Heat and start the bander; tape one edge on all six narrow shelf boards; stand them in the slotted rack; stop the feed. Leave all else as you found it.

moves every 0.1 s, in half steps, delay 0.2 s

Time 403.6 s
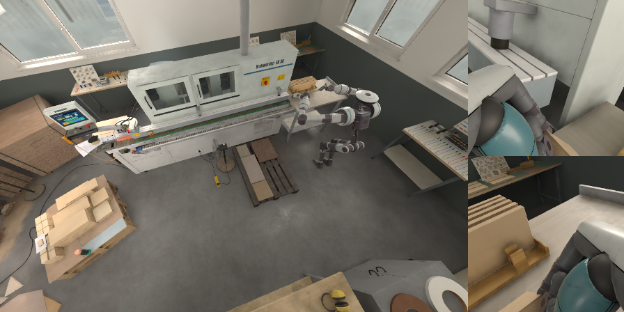C557 R844908838444575535555502583000t530554600i525564655m508555593e970887776 L737907805501571570599510488000t530445600i523423657m509445593e725897657

R512468581501488504500e510484500 L580472587502502498500e540514610
R491492582i506466484e491494504 L558492590i508541485e539514596
R474498569500490502500e475498507 L541498583e535510576
R461500554e461500510 L526500572504506499500i508541484e530506561
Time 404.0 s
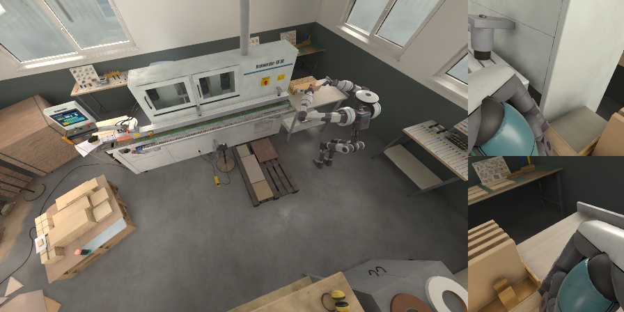C557 R852900852443575533553503585000t530554600i525564655m508555593e975882775 L746900817500571570599510491000t530445600i523424657m509445593e732898676

R454496545i506467484e455500512 L520498565
R453498537503494503500e454498512 L518498562i508542484
R453502531 L521502557502508500500i508543483
R458500513 L527498539
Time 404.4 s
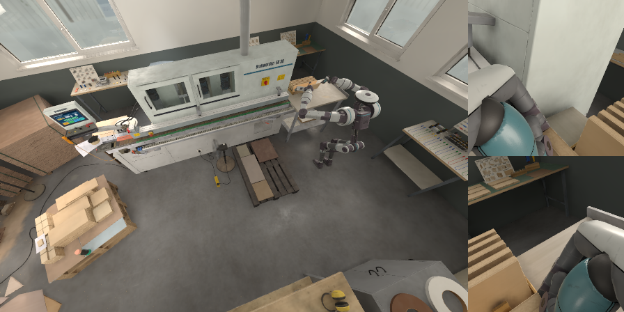C557 R851901866443576532552503586000t530554600i526561654m508555593e970882777 L744900830499571570599510492000t530445600i523424657m509445593e736899686

Ri506470485 Li508543484
R466496485 L533494511
Ri506470484 Li508543483
Ri506470484
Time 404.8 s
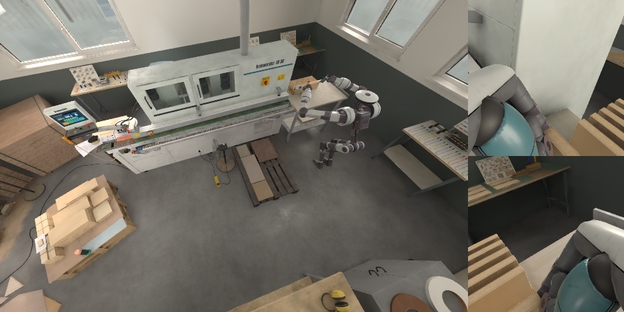C557 R850902871442575532552503586000t530554600i526560654m508555593e967882777 L743901835499571570599510492000t530445600i523424657m509445593e737899688

Ri506469484
Ri506468483 Li508543482
hold
L535494511i508543482
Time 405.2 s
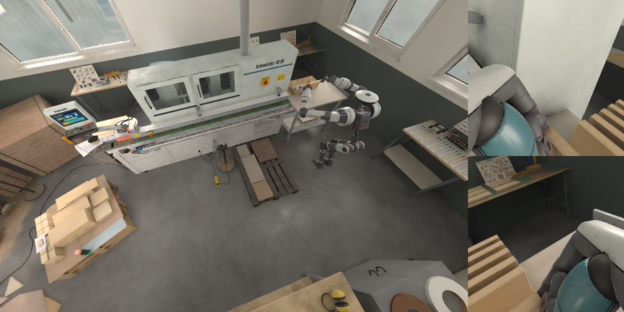C557 R850901871442575532552503586000t530554600i526561654m508555593e967882777 L743901835499571570599510492000t530445600i523426657m509445593e737899688

R466480483 L539478512i509544481
R470458484 L542454513
R470438492 L542436522e510474528
R466436503i506468482 L537434531
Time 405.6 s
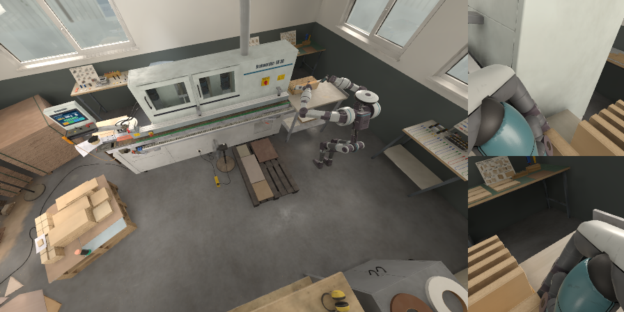C557 R850899871442575533552503586000t530554600i526560654m508555593e967881778 L743899835498571570599510492000t530445600i523426657m509445593e738898689

R461452517 L534452544
R458478525e459484509 L530476553i509545480
R459496519e465488508 L531494547
Li509545480
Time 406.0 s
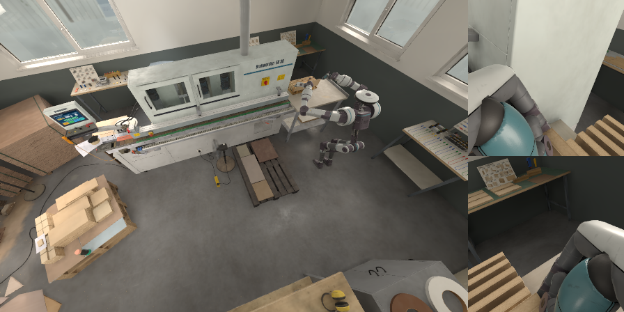C557 R850889876442575532552503586000t530554600i526561654m508555593e964876779 L743889839499571570599510492000t530445600i523426657m509445593e741893696

Ri507467482 Li509545479
Li509546479
Li509546478
Ri507466482
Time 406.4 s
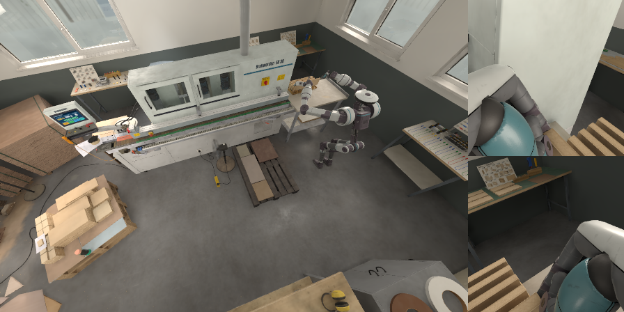C557 R850889879442575532552503586000t530554600i526561654m508555593e963875779 L742889842499571570599510492000t530445600i524428657m509445593e741893697

hold
hold
R464500483 L537496510
R462508484 L537500508
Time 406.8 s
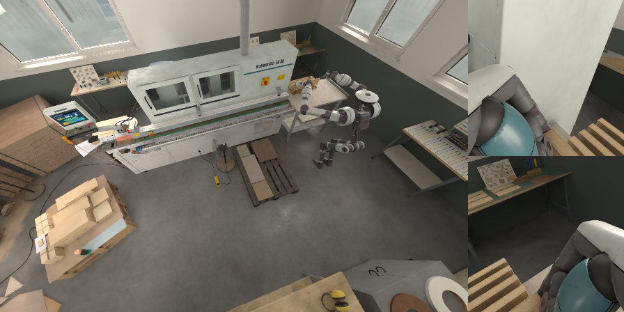C557 R850889879442575533552503585000t530554600i526561654m508555593e963875779 L742889843499571571599510492000t530445600i524428657m509445593e741893697

R462518484i507466482 L537510510
R462522484 L536518513
R462522484 L537522512
R462520484i506467482 L537520512
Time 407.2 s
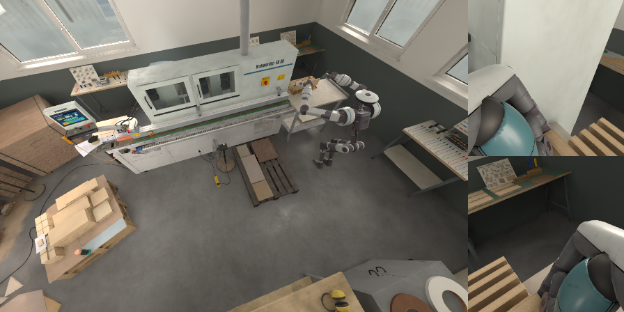C557 R850892879442575533552503586000t530554600i526560654m508555593e963877779 L742890842498571571599510492000t530445600i524428657m509445593e741895696

R463514481i506468482 L539512510
R463506481
Ri506468482 L537498512
hold
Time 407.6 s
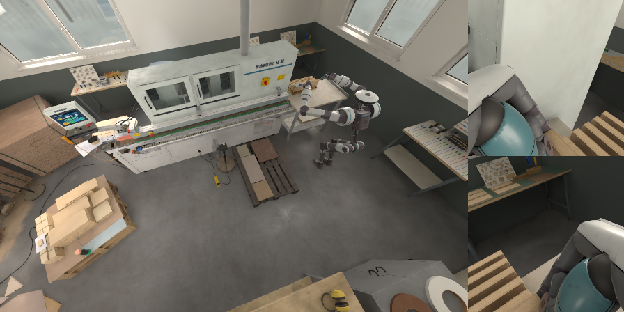C557 R850896879442575532552503586000t530554600i526560654m508555593e963879779 L742894842498571571599510492000t530445600i524428657m509445593e741896696

Ri507466481
R462498486 L537506512e506500509
R461502488 L536520517e506504507
R459508489 L534530517
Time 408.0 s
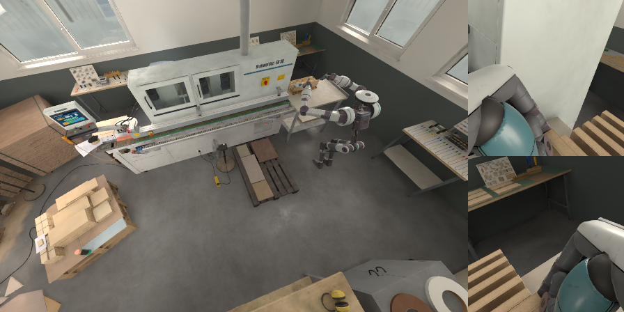C557 R849896879443575533552503586000t530554600i526560654m508555593e963879779 L742895842498571571599510492000t530445600i524428657m509445593e741896696

R459516489 L532532517
R456516487 L530524514
R451514482 L527512511
R453516480 L528502508
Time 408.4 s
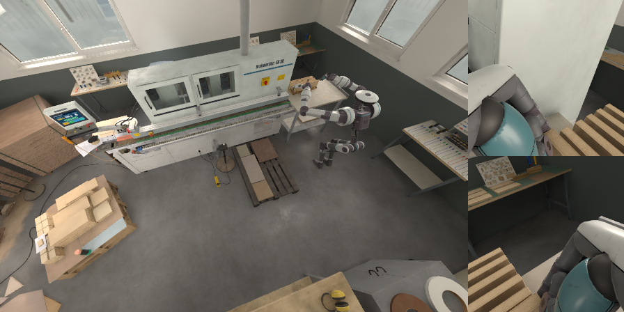C557 R849899880443575533552503586000t530554600i526560654m508555593e962881779 L742901843498571570599510492000t530445600i524428657m509445593e741899695

R459522482e484508501
R464522485 L540496514
hold
hold
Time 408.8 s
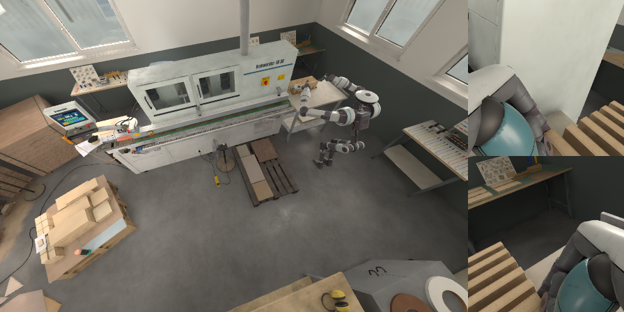C557 R847903880442575533552503586000t530554600i526560654m508555593e961882779 L740903843498571571599510492000t530445600i524428657m509445593e741899694

hold
R464498483 L537496510
R470504486 L534504513
R476512491 L530514514
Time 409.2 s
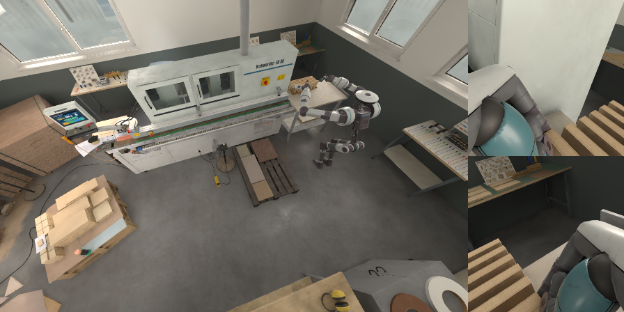C557 R848904880442575533552503586000t530554600i526560654m508555593e961883779 L740903843498571570599510492000t530445600i524428657m509445593e741899694

R479514496i506467482 L526516515
R482510500 L519514514
R489508506 L510514516i509542478
R497506513i505473484 L498512519i508538480e500496502
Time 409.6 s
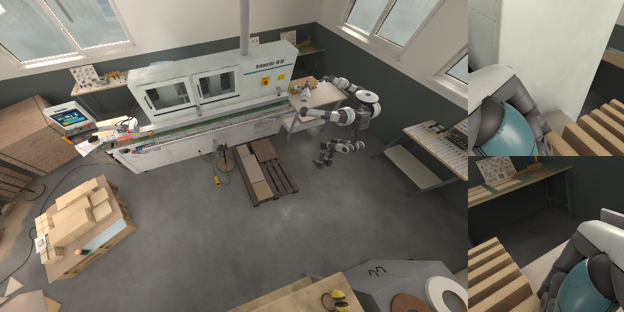C557 R849906881442575532551503586000t530554600i526556652m508555593e962884778 L739904843499570571599511491000t530445600i525433656m509445593e741900694

R504504520i505474484 L492510518i507535480
R510500518i505476485 L488504511i506528483
R516488515e504488501 L489492505
R518474508i504484490e510482500 L490476500i505521487
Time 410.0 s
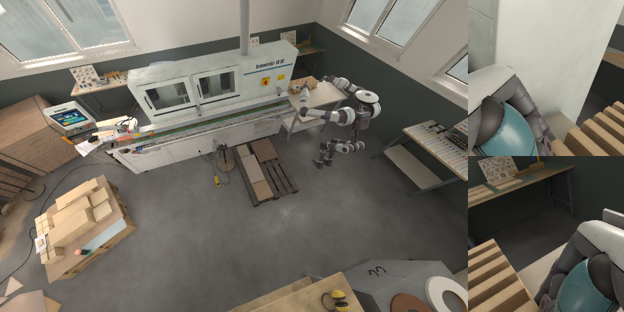C557 R851907885441575531549503587000t530552601i529544646m508555593e963885778 L735906845501570571599510489000t530447600i528453648m509445593e741900693

R516446497t500503499i500499500e512474499 L496444493t500497499i504518489
R510424481t500502500i499508503e514466499 L506422480t500497499
R514418452i499509503e534464495 L518414453t500498500i504517489
R525432429e549472491 L530432430i500499500
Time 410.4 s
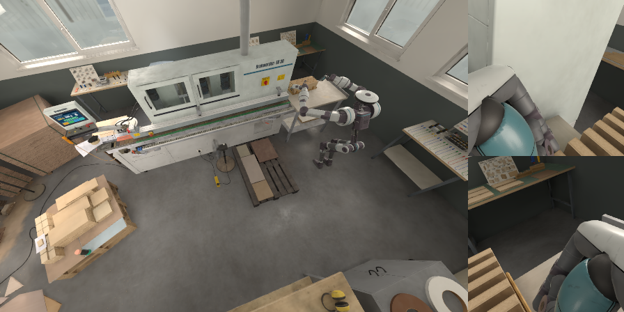C557 R854900886441574531549503587000t529551601i528548649m508555593e965879778 L734899845502570571599510488000t530449601i528454648m509445593e740896693

R541462436t500501499i499506503 L543460442495506497500i499492503
R555484459500502500500t500502499i499503502 L556480467489510494500i498488504
R576502473 L576494483484514493500t500498499i498488504
R590504472498502500500e585500469 L595498483480518492500e505484515
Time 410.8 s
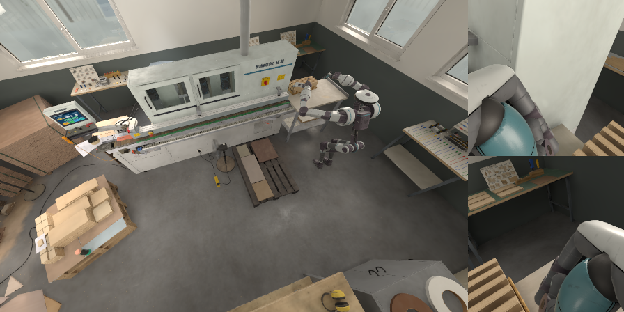C557 R859887873441574532550502587000t530553600i527557652m508555593e976876775 L740887833504571570599509486000t530447601i528449649m509445593e736893688

R601500464498504500500i499501501e592498464 L602494478480520492500i499496502e506480517
R601494457498504500500e590498460 L603488474479518490500i499497502
R601498457498504498500i500501501e587502457 L603492474477518491500
R600498462500504498500e589500450 L602494478477520491500i500501500
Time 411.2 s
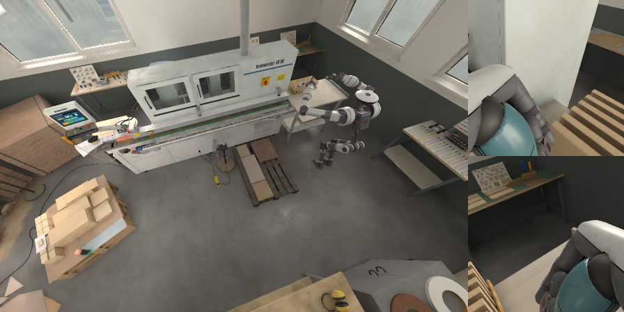C557 R878888867442574534552502585000t530555600i526560654m508555593e995877768 L760887829515579560596501474000t530446600i526439653m509445593e737890691

R601502464498504500500e587496446 L598496479479520490500i500503499
R601498464498504500500e586496442 L594494480481518490500i501504499
R598496462i500499500e577496442 L576494481484514493500
R590498464500504498500e570496444 L555496488487512495500i500501500
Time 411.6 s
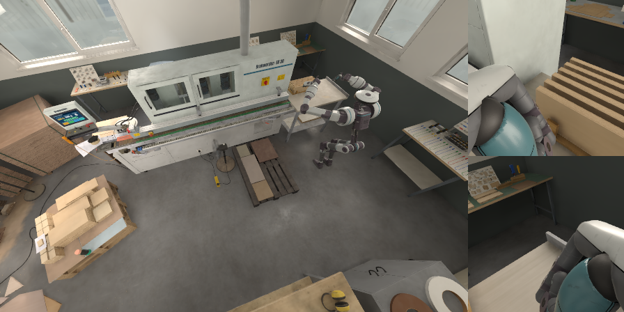C557 R899887859443574535555503583000t530555600i526559653m508555593e999876757 L781886823527585545592491462000t530446600i526440654m509445593e741887698

R572498472i499500500e553494454 L529498494
R551500481e539494465 Li500499500
R525500491498500500500i500499500
R507500496 Lt500499500
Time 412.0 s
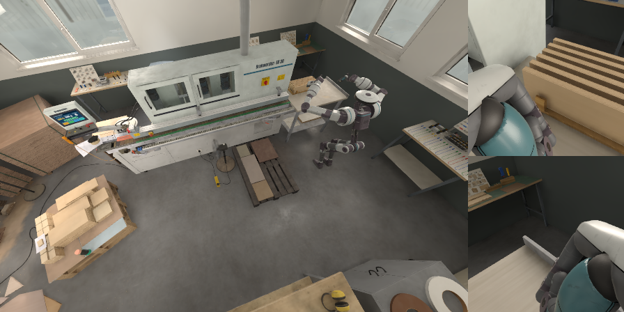C557 R916886852444574537557502582000t530555600i526560654m508555593e999876747 L791885820532587537589485457000t530446600i526440654m509445593e743887701

hold
hold
L500500500
hold
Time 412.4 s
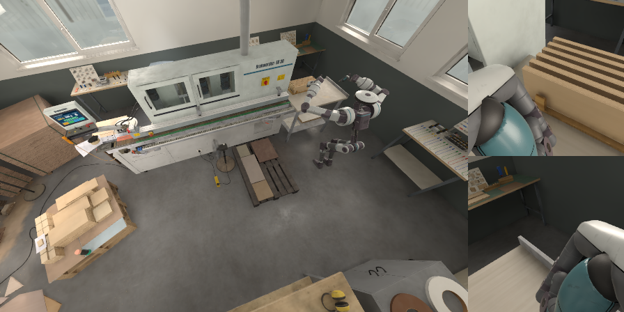C557 R918886851444574536557503582000t530555600i526560654m508555593e999875746 L791885820533587537589485457000t530446600i526441653m509445593e743887701

hold
hold
hold
B499500501
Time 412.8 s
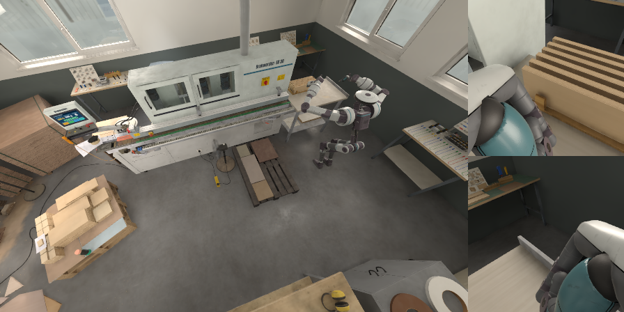C557 R918886851444574536557503582000t530555600i526560654m508555593e999875746 L791885820533587537589485457000t530446600i526441653m509445593e743887701

B498502503
B496504506
L500498498 B494507510
B492510514
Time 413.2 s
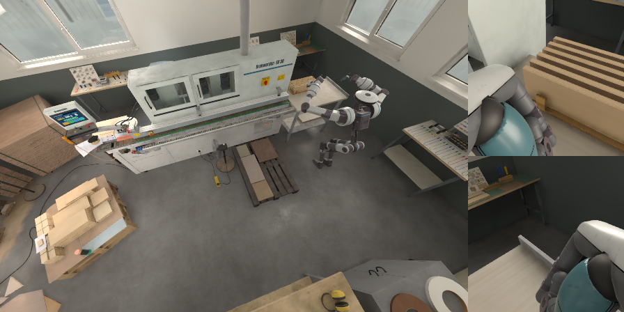C557 R917887851444574536557503582000t530555600i526560654m508555593e999875746 L790885819532587537589485457000t530446600i526441653m509445593e742887699

B490512518
B488514521
B486516524
L500500498 B484518527
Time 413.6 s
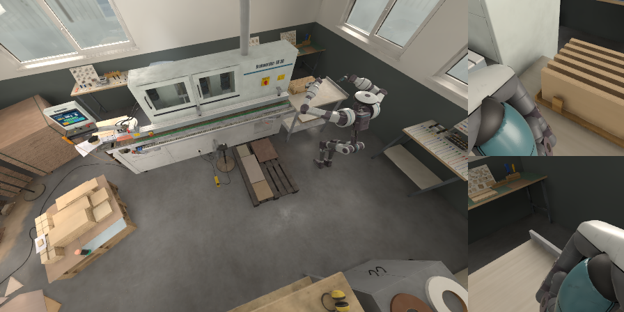C557 R904886847442574534553503585000t530555600i526560654m508555593e999875747 L779885810531587538591485461000t530446600i526441653m509445593e735887686

B482520531
B480522534
B478524537
B477526539
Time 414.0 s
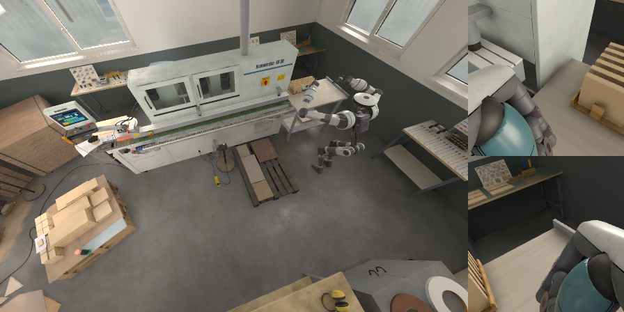C557 R880887838440574529546503589000t530555600i526560654m508555593e998875748 L759885791527587541594485469000t530446600i526441653m509445593e725887663

B475527542
B473529545
B472531548
B471532550
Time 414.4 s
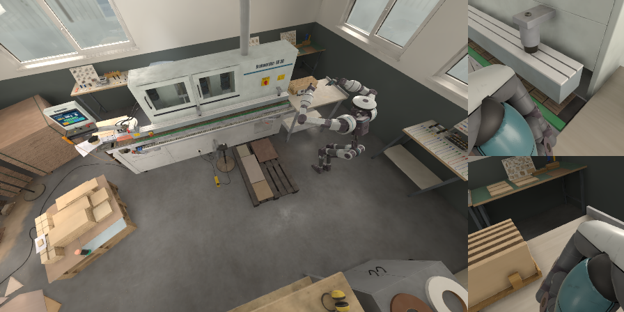C557 R848887822437574521535503593000t530555600i526560654m508555593e975875746 L733885761523587544597485480000t530446600i526441653m509445593e714887629

B469533552
B467535554
B466536556
B466537558
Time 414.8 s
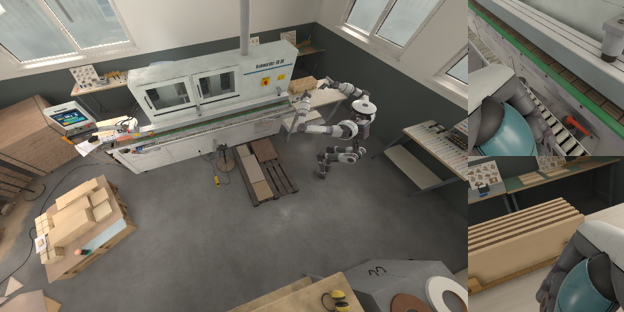C557 R811887797434574512521503598000t530555600i526560654m508555593e947875740 L705885720516587547599485494000t530446600i526441653m509445593e706887585

B465537559
B464538560
B463539561
B462540562
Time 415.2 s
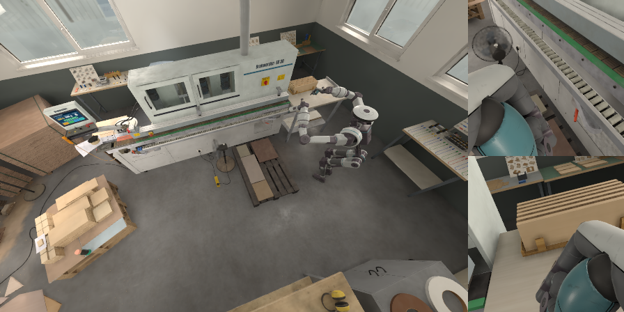C557 R773886762433574501505503600000t530555600i526560654m508555593e916875729 L682885668508587549598485511000t530446600i526441653m509445593e705887535

B462540563
B462540563
B462540564
B462541563
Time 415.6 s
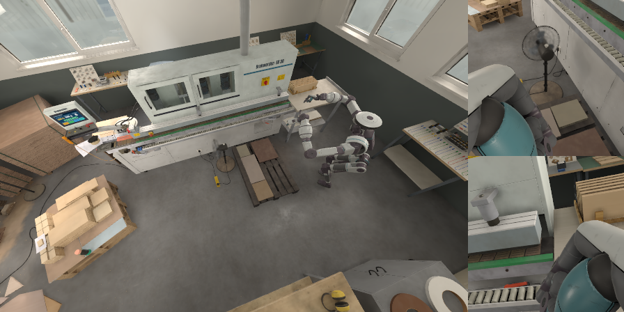C557 R740886718434574489487503599000t530555600i526560654m508555593e886875710 L667885609499587549595485528000t530446600i526441653m509445593e714887482

B462541563
B462540563
B462539563
B463539562
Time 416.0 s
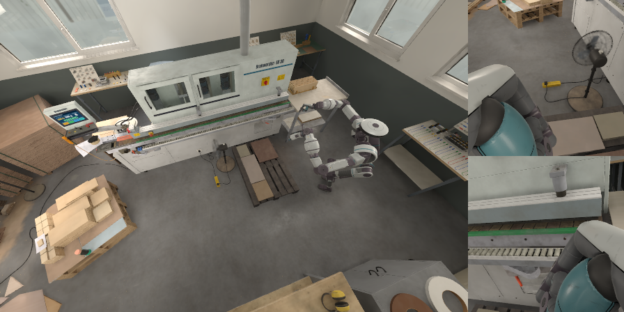C557 R714886667437574477469503595000t530555600i526560654m508555593e860875687 L663885547490587548588485545000t530446600i526441653m509445593e732887431

B464539560
B465538559
B465537558
B466536557
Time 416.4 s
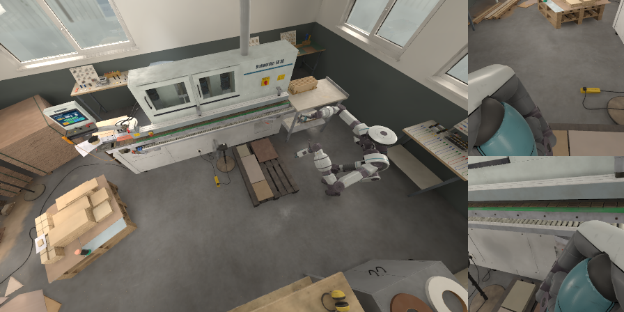C557 R699886615442574466453503588000t530555600i526560654m508555593e839875660 L670885488482587546579485560000t530446600i526441653m509445593e758887386

B467535555
B469534553
B470533550
B471531548
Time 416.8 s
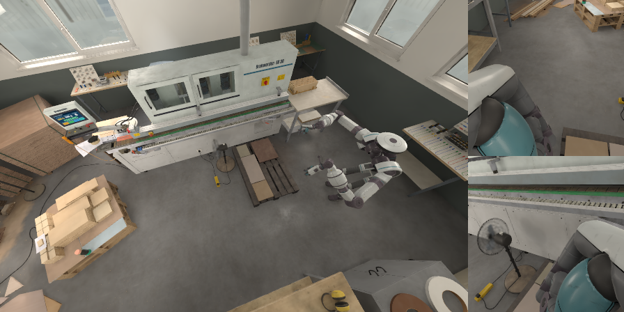C557 R694886565448574458439503579000t530555600i526560654m508555593e824875633 L685885435475587542568485572000t530446600i526441653m509445593e788887349

B473529546
B474528544
B476527541
B478525537
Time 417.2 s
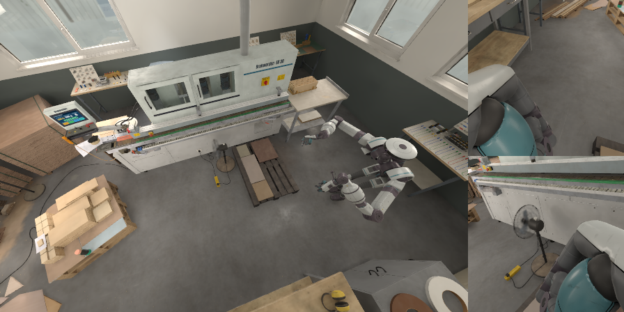C557 R696886518456574450428503569000t530555600i526560654m508555593e815875609 L707885388468587538556485581000t530446600i526441653m509445593e817887323

B480522534
B482520532
B483519529
B485517525
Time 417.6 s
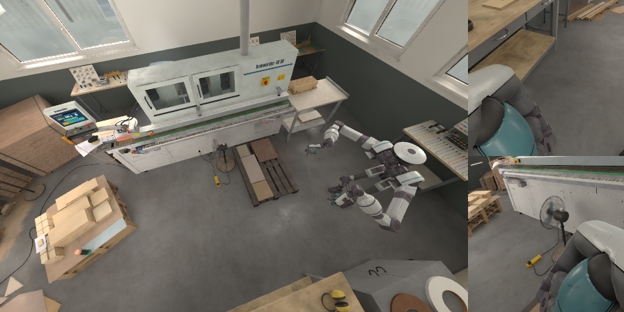C557 R700886491460575446422503562000t530555600i526560654m508555593e811875590 L724885362465587535549485586000t530446600i526441653m509445593e842887305

B487515522
B490512519
B492510515
B494507511
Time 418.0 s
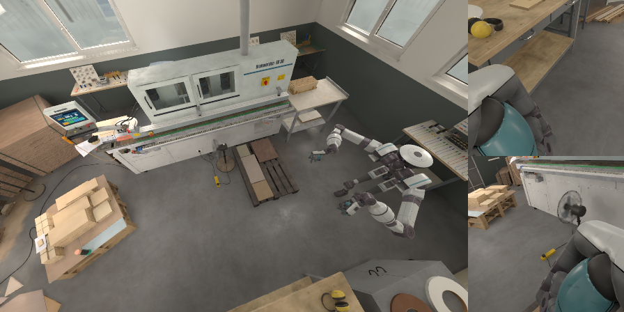C557 R706886469464574444417503556000t530555600i526560654m508555593e809875577 L738885343463587532542485589000t530446600i526441653m509445593e859887295

R498502502 B495505508
hold
hold
hold
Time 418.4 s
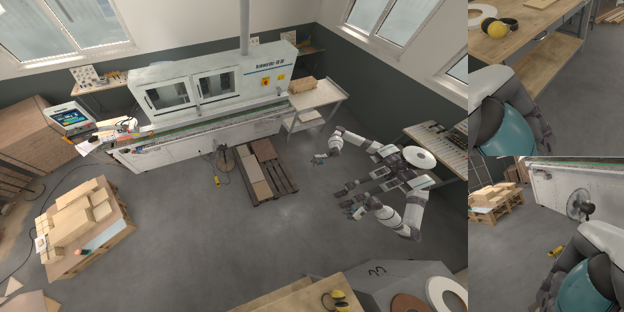C557 R708886461466574443416503554000t530555600i526560654m508555593e809875572 L745885335462587531540485591000t530446600i526441653m509445593e866887292

hold
hold
hold
hold
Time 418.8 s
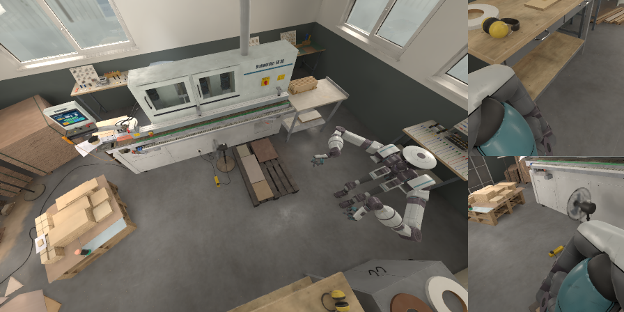C557 R708887461466574443416503554000t530555600i526560654m508555593e809875573 L744885336462587531540485591000t530446600i526441653m509445593e865887292

hold
hold
hold
B502500500
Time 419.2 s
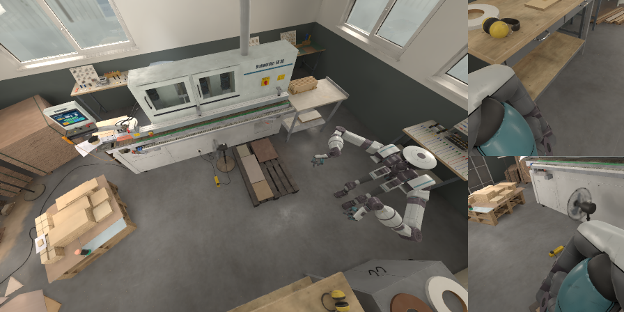C557 R708886461466574443416503554000t530555600i526560654m508555593e809875573 L744885335462587531540485591000t530446600i526441653m509445593e865887292

B506500500
B512500500
B517500500
B522500500
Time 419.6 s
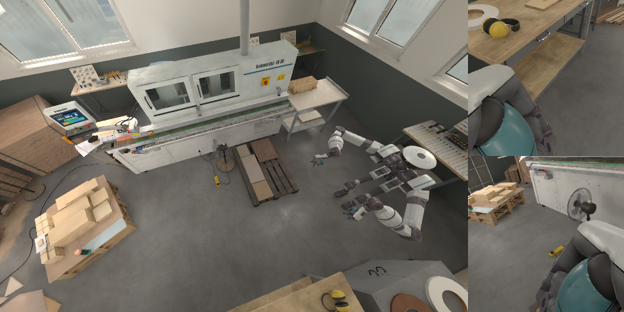C557 R708886461466574442416503554000t530555600i526560654m508555593e807875572 L744884335462587531540485591000t530446600i526441653m509445593e863887291

B526500500
B531500500
B535501500
B540501500
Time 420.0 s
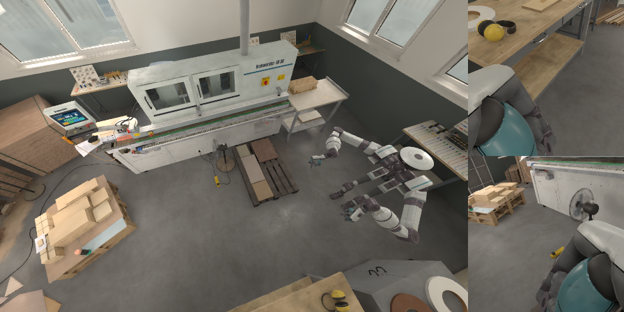C557 R698886458466574443416503554000t530555600i526560654m508555593e797875569 L734885332462587531540485591000t530446600i526441653m509445593e853887288

B544500500
B548500500
B552500500
B556501500
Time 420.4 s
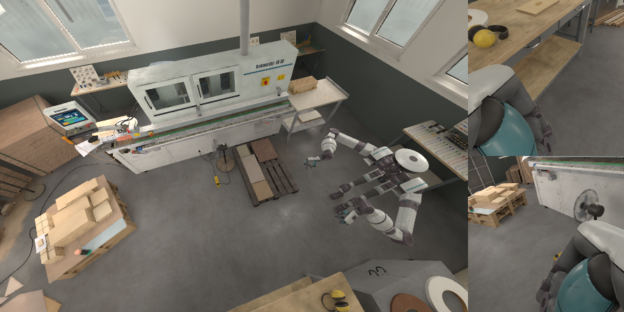C557 R682886452466574443416503554000t530555600i526560654m508555593e780875563 L718885326462587531539485591000t530446600i526441653m509445593e836887282

B559501501
B562500501
B565500500
B568500500
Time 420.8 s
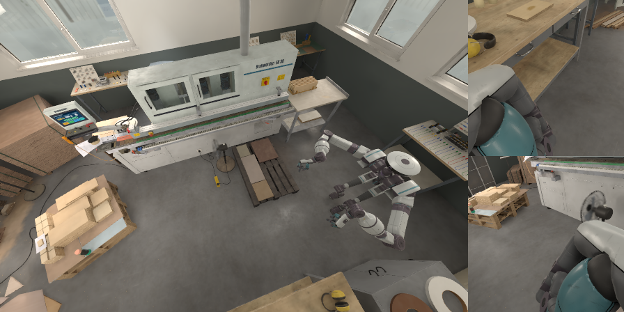C557 R660886444466574442416503554000t530555600i526560654m508555593e757875555 L696885319462587531539485591000t530446600i526441653m509445593e814887274

B570501500
B572501500
B574501500
B576500500
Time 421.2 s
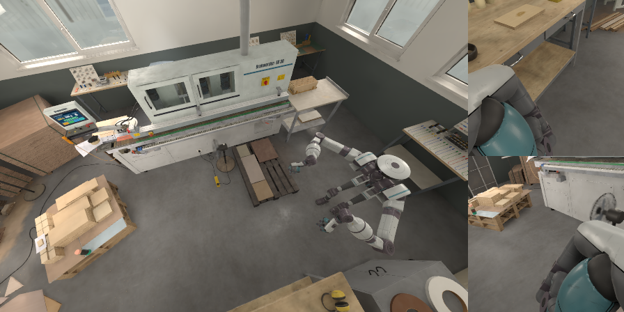C557 R633886435466574442416503554000t530555600i526560654m508555593e730875546 L669885310462587531539485591000t530446600i526441653m509445593e786887265

B577500500
B578500500
B579501500
B579501500
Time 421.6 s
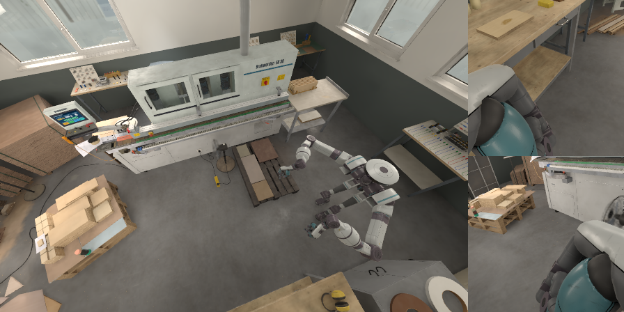C557 R603886425466574442416503554000t530555600i526560654m508555593e699875536 L639885300462587531539485591000t530446600i526441653m509445593e756887255

B579501500
B579500501
B578500501
B577500500
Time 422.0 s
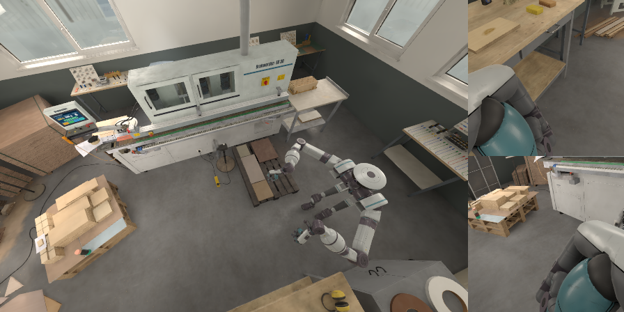C557 R572886414466574443416503554000t530555600i526560654m508555593e668875525 L608885289462587531539485591000t530446600i526441653m509445593e725887244

B576501500
B575501500
B573501500
B571500500
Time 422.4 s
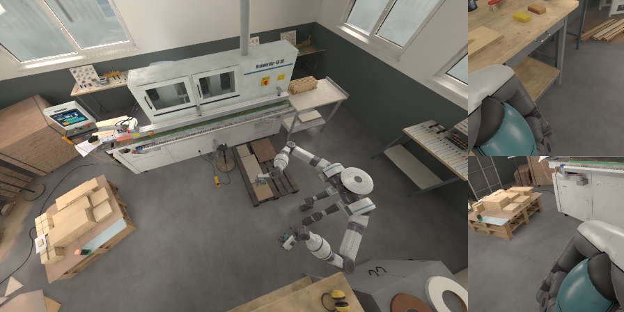C557 R542886404466574442416503554000t530555600i526560654m508555593e638875514 L578885278462587531539485591000t530446600i526441653m509445593e695887234

B569500500
B566500500
B563501500
B560501500
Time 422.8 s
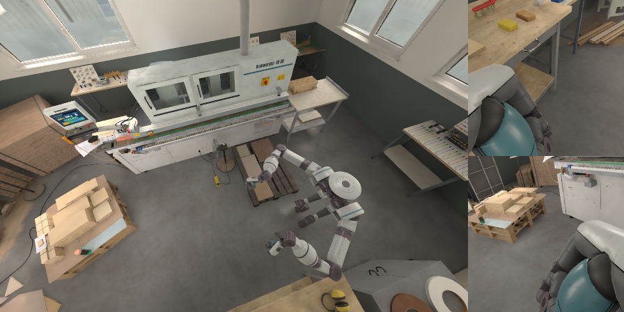C557 R514886395466574442416503554000t530555600i526560654m508555593e611875505 L550885269462587531539485591000t530446600i526441653m509445593e668887225

B557501500
B553500500
B549500501
B545500501
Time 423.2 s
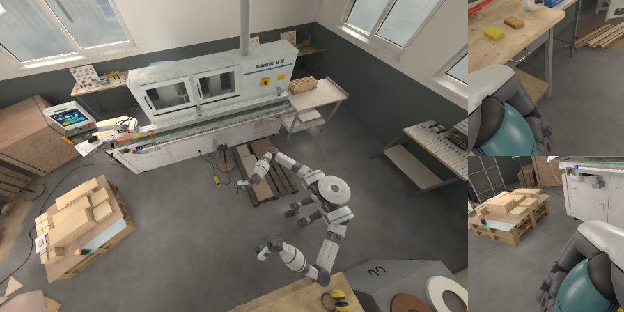C557 R490886386466574442416503554000t530555600i526560654m508555593e588875498 L527885261462587531539485591000t530446600i526441653m509445593e646887217

B541500500
B536500500
B532501500
B528501500
